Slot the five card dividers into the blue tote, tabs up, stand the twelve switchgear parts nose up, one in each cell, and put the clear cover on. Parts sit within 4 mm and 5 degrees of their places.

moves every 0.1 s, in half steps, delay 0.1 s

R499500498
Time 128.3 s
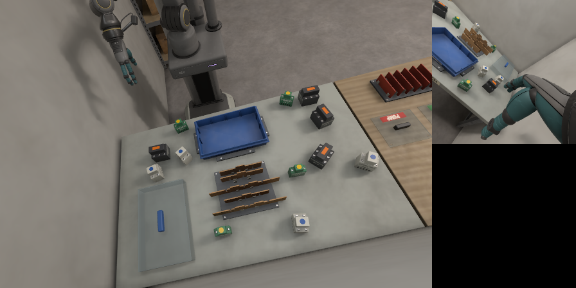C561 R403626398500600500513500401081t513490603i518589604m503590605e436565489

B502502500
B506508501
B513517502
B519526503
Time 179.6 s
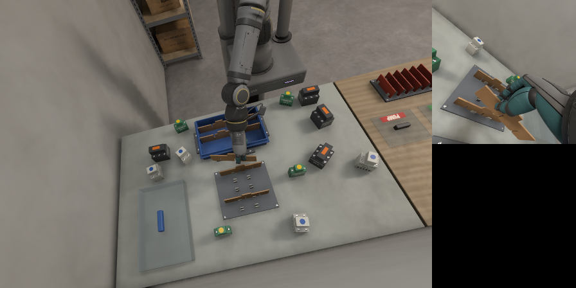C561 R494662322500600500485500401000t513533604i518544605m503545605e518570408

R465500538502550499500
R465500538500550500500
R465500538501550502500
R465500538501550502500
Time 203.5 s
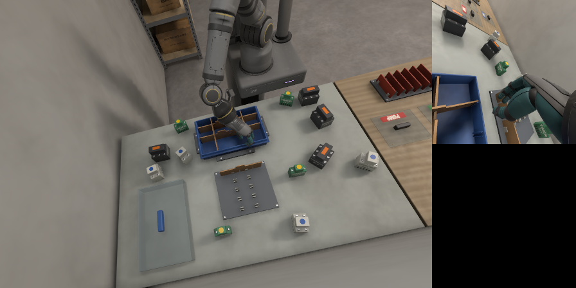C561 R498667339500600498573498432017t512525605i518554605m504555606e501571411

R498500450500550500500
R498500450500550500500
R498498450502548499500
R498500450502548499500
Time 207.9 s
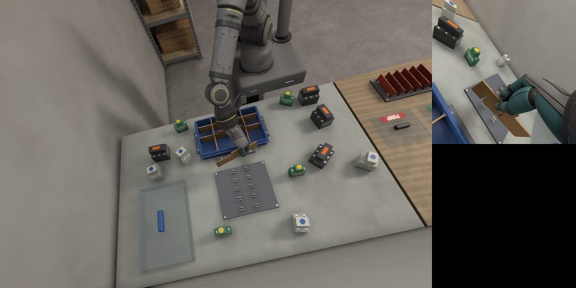C561 R495662328499600499544500410000t513534605i518545606m504545606e505571410

R484500549502452499500
R484500549502452499500
R484500549500452500500
R484500549500450500500
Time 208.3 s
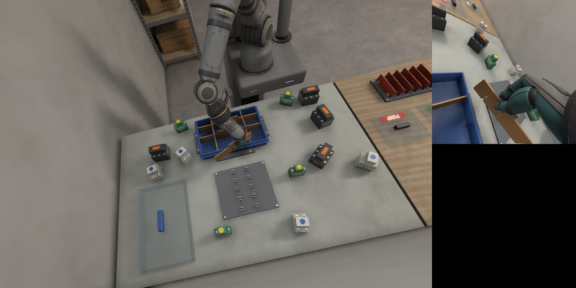C561 R492662337500600500568500426000t513533605i518545606m504544606e503571411

R484500549500450500500
R484500549502452499500
R484500549502452499500
R484500549502452499500
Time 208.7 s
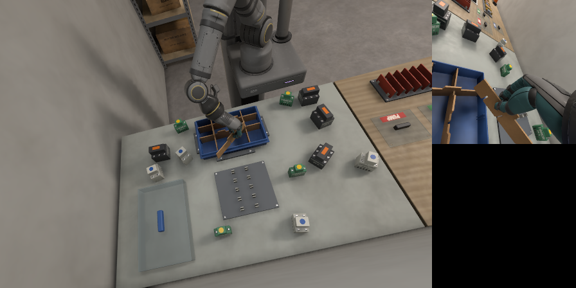C561 R489662345500600499586500449000t513533605i518545606m504544606e500572411

R484500549500452500500
R484500549501452502500
R484500549501450502500
R484500549501450502500t500509497m500496498
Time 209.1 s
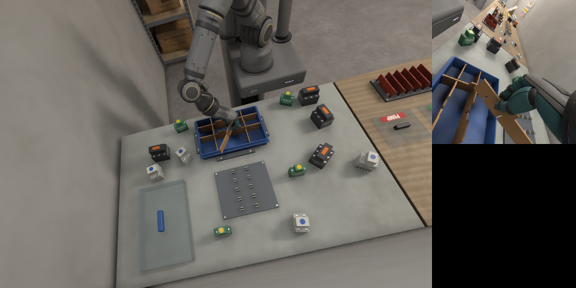C561 R486662354500600499597500475000t513533605i518545606m504544606e498572411

R484500549500450500500
R484502549502452499500
R487508547502454499500
R489524535502464499500
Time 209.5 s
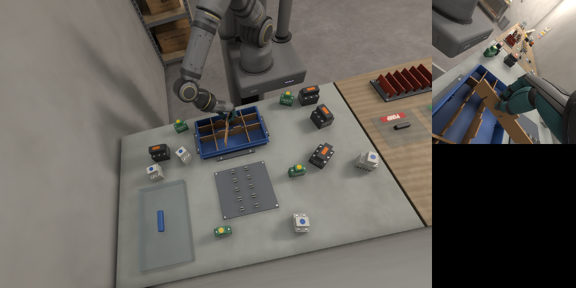C561 R483663362500600499600500503000t513533605i518545606m504544606e497573410

R493536525500476500500
R497532512
hold
R500506500501498502500
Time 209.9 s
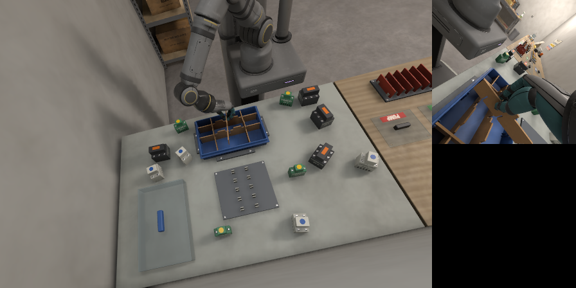C561 R482668366500600499599500517000t513533605i518545606m504544606e495574409

hold
hold
hold
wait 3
Rt500506498i500496498m500497498
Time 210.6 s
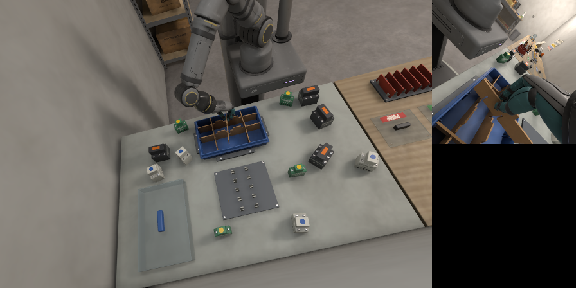C561 R482668366500600500598500518000t513533605i518545606m504544606e495575409

hold
Ri500496499
Rt500507498
hold
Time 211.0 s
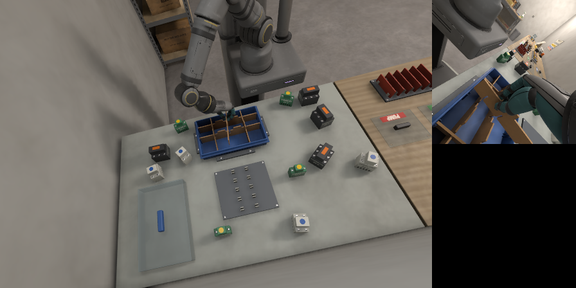C561 R482668366500600500598500518000t513533605i518546606m504544605e495575409

hold
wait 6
R499500498499496498500
R499502498500490497500
R499504498499486496500
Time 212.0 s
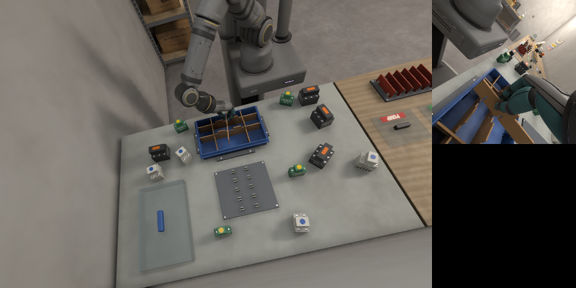C561 R482668366500600500598500518000t513533605i518546606m504544605e494575408

R500506497501484494500
R502510499499484496500
R502512499500486497500
hold
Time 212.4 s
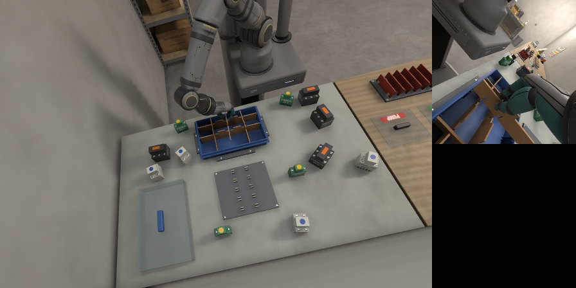C561 R482669366503600500596497526000t513533605i518546606m504544605e493576407

hold
hold
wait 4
R500504500
R500508500
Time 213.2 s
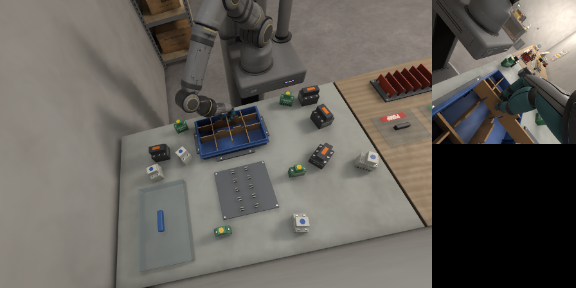C561 R482670366503600500595497530000t513533605i518546606m504544605e493577406

R500514500
R500514500
R500516500
R500514500
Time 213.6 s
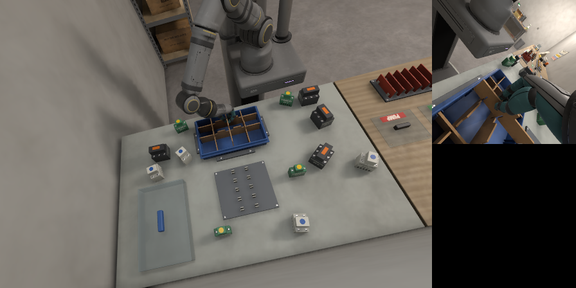C561 R482672366503600500595497530000t513533605i518546606m504544605e492578405

hold
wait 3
R500500497
hold
hold
